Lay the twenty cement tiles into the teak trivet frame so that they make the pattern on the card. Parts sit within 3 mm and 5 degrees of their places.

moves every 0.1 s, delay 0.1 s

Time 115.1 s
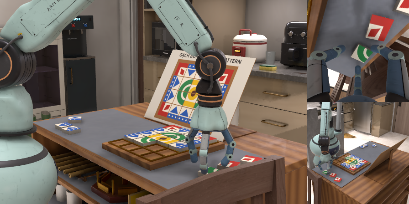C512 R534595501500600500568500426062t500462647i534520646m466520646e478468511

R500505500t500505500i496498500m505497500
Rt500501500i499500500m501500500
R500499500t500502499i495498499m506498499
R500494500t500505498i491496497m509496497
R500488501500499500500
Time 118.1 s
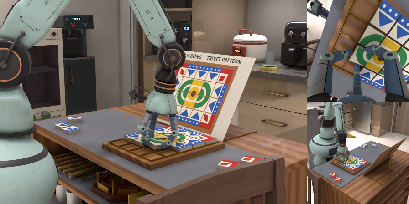C512 R500591539482598505577511563043t500476645i530513646m470513646e464458528

hold
R502500499
R503500498
hold
hold
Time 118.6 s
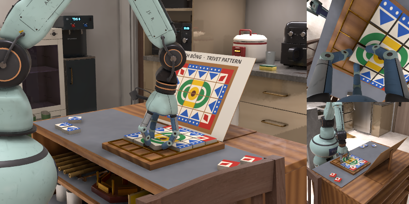C512 R501591539482598505577511563042t500476645i531512646m472512646e464458527

hold
Rt500498500i492499498m506500498
Rt500491501i498503499m500504500
Rt500483501i505507500m493508500
Rt500482501i507508500m490510501
Ri507508501m490508501
Ri504506500m494504500
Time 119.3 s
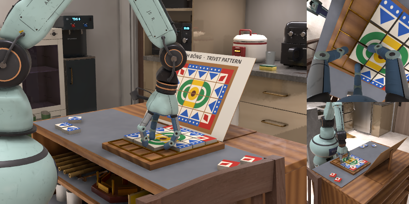C512 R501591539482598505577511563060t500462646i535517646m467518646e464458527

Ri501503500m498501500
hold
R500497500
R500491500
R495487504500502500500
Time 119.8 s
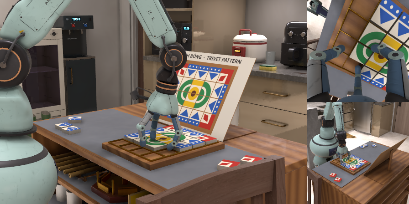C512 R501590539482598505577511563072t500456646i539522646m462522647e464458527

R486486512499506500500
R477489521497511500500
R468494529496516499500
R462498535496519499500
R458499539496521499500
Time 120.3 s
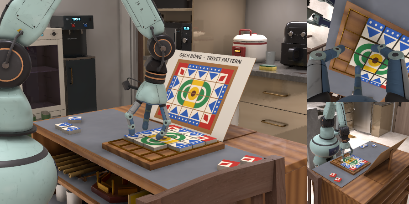C512 R490585549484599504588512547072t500456646i539522646m462522647e452451531

R456500540496522499500
R455500541497523498500
R455500540497523498500
R455499540497522499500
R455500541498522499500
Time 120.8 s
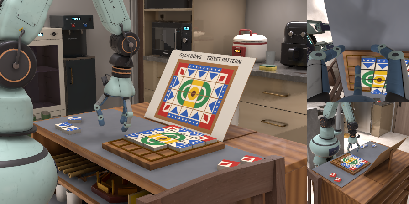C512 R466585570490599502599510506072t500456646i539522646m462522647e439447539

R456500541498523498500
R456500541498523498500
R455500541498523498500
R456500541498523498500
R456500541499522498500
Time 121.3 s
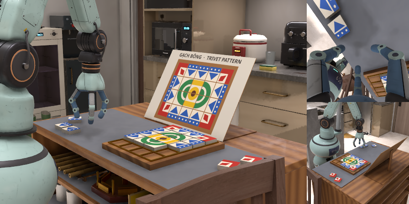C512 R444584589495600501595505469072t500456646i539522646m462522647e431448547

R457501540499522499500
R460503537499520499500
R466507532500518498500
R474513524500515499500
R483516516500512499500
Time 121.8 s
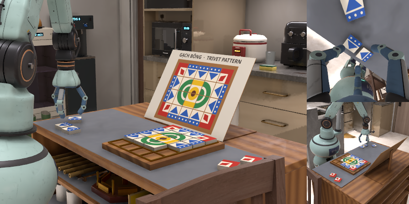C512 R422586609499600500576501435072t500456646i539522646m462522647e422452559

R493515508500508499500
R498511502501504500500
R499505500
R500501500
R500500500500500500500
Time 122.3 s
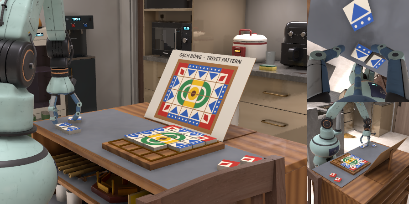C512 R417592613500600500567500426072t500456646i539522646m462522647e420457566

hold
hold
R500510501500501500500t500512500i490494500m510494500
R499518502
R499514502t500512500i490494500m510494500
R500505501t500501500i498499500m502499500
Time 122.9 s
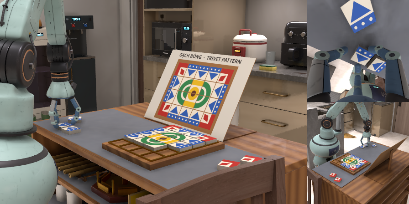C512 R417597614500600500566500425054t500466646i531518647m469518647e420459569

Rt500502499i495498498m505497498
R500499500t500503498i492496497m509496497
R500494500
R501486499500501500500t500505499i491496498m509496498
R507479494500505500500t500503500m509497498
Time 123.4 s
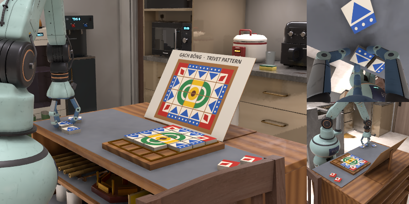C512 R417596614500600500566500425048t500471645i530515646m471515646e420459569

R514475487501510500500
R526480476502515500500
R537488467502519501500
R545495460502522501500
R548498458502524501500
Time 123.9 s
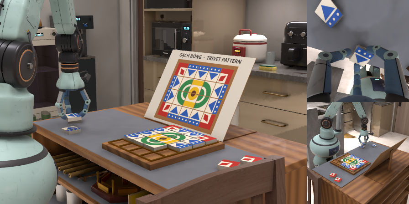C512 R433586600499600504541504409045t500474645i530514646m471513646e426450553

R549500457502524501500
R549500456502524501500
R549500456502524501500
R549500456502524501500
R550501456501524502500
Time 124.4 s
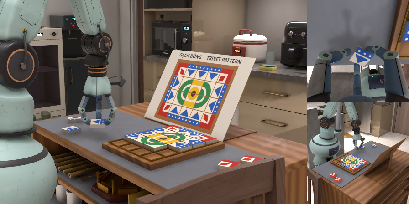C512 R457586579498600509501509400045t500474645i530514646m471513646e434447542

R549501456501523502500
R550501456501524502500
R550500456502524502500
R550501456502524503500
R549501457501523503500
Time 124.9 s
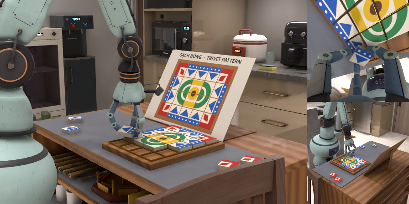C512 R484586556498599514458512410045t500474645i530514646m471513646e445448532

R547501459501522503500
R543501463501520503500
R536501469501517503500
R529500474500514502500
R521500482500510501500
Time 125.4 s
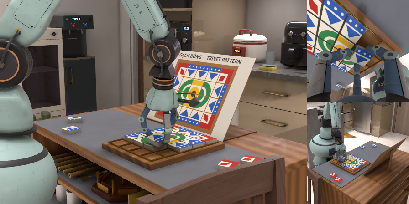C512 R506586537497598518428510432045t500474645i530514646m471513646e458453523

R513500489500506501500
R507500494500503500500
hold
hold
R500500500
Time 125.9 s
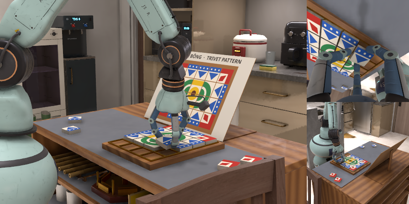C512 R511586532497598519422510438045t500474645i530514646m471513646e462455520

hold
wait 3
R499508499
R499515498499500500500
R499513497
R499505497
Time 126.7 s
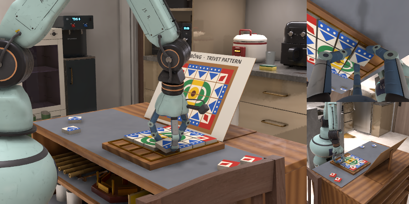C512 R511590532497598518422509438045t500474645i530514646m471513646e465457520

R499501497
hold
hold
hold
hold
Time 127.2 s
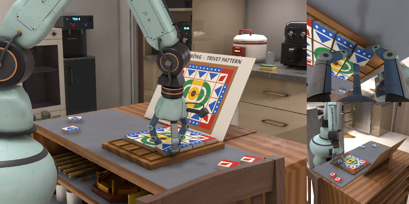C512 R511591531498598518422509438045t500474645i530513646m470512646e465457520

hold
Rm509499498
Rt500497501i495501499m506500499
Rt500490502i502505500m499505500
Rt500484502i508508501m493508501
R500500500t500486501i509509501m492509501
Rt500491500i508507500m493508500
Ri503503500m496504500
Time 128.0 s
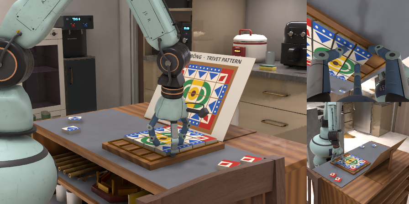C512 R511591531498598518422509438064t500460647i535519647m465519647e465457520

Rm499501500
hold
R500496500
R501490500
R508487497499498500500
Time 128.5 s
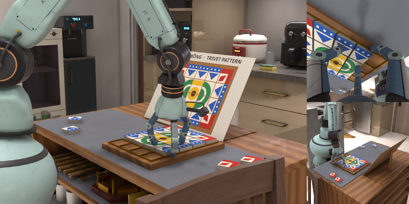C512 R511589531498598518422509438072t500456646i538522647m462522647e463456520

R517487493498496499500
R530491489497493498500
R540495485496490498500
R547498482495488498500
R550500481494487498500
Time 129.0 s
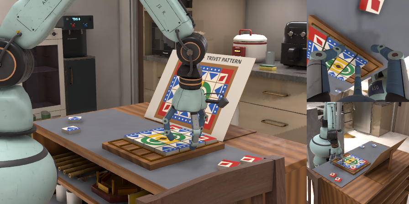C512 R526585525498599512431508428072t500456646i538522647m462522647e466458519

R548502482494487498500
R545504483495488498500
R536509486495490498500
R526515490496492498500
R515516495497494498500
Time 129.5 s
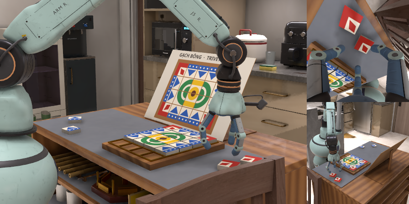C512 R549587517499600502448501415072t500456646i538522647m462522647e480471517

R507514497498496499500
R502508499499498499500
hold
hold
hold
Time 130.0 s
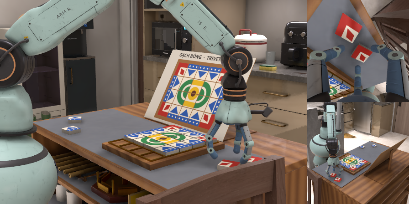C512 R552592515500600500452500412072t500456646i538522647m462522647e484476517

R500501500
hold
hold
hold
R499509501t500509500i492495500m509495500
R499518501t500512500i490494500m511494500
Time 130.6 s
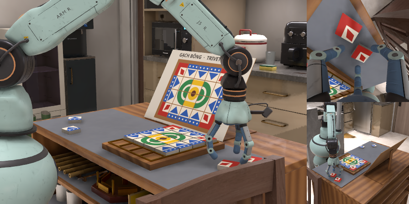C512 R552593515500600500452500412072t500456646i538522647m462522647e484476517

R499514501t500512500i490494500m511494500
Rt500502500i498499500m502499500
Rt500502499i495497498m505497498
R500500500t500503498i492496497m508496497
R500494500
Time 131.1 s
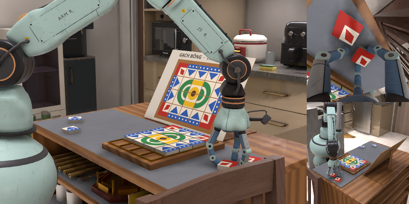C512 R551597516500600500452500412052t500467646i531517647m470516647e485478517

R499487500500499500500t500505499i490496498m510496497
R494480502499491500500
R488477506499482500500
R476481512499471501500
R466487517499463501500
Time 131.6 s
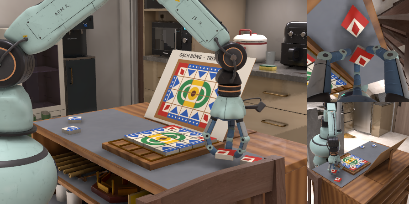C512 R547589517500600499470499405046t500473645i530514646m470514646e481473518

R459492520498459502500
R454496521498455502500
R453499522498454502500
R453500522498454503500
R454500522498455504500
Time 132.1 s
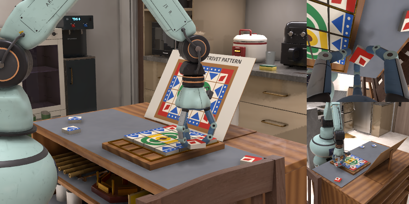C512 R524586528501600495548495413046t500473645i530514646m470514646e468460524

R453500522498454504500
R453499522499454505500
R453499522499455505500
R454500521499455505500
R454500521499455506500
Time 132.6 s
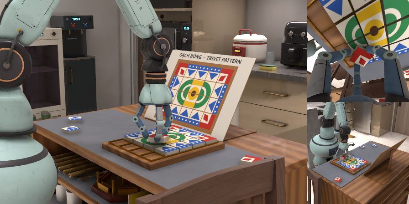C512 R498586540500600491598498480046t500473645i530514646m470514646e454452530

R457500521499458506500
R460500519499462505500
R467500515499468505500
R474500512499474504500
R481501509500481503500
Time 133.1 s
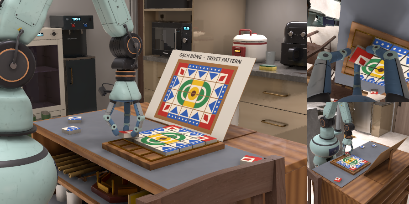C512 R477586549499599487587507548046t500473645i530514646m470514646e444448534

R488501507500488502500
R494501503500494502500
hold
R500500500
hold
